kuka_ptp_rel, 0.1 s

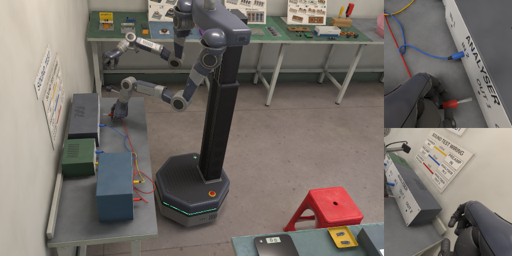R joints 80 21 -53 92 70 -69 -60, 501 -312 172, 37 23 -90, 77 47 43, 13, tips 17 28 106, 17 67 108, 7 44 74, -10 40 66, -22 39 60. L joints -28 27 -12 62 -9 -74 140, 525 -54 27, 37 -57 -73, -8 -81 59, 2, tips 17 -34 106, 20 -57 107, 6 -45 63, -10 -43 56, -22 -42 51. Torso joints 682. Base. Camera 672 1513 1198, -30 -72 -62, -95 31 9

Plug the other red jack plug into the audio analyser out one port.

R: GRIP(12.7)
L: PTP_REL {A1 -0.04, A2 0.21, A3 0.12, A4 -0.18, A5 0.20, A6 -0.21, A7 0.12}
L: GRIP(0.0)
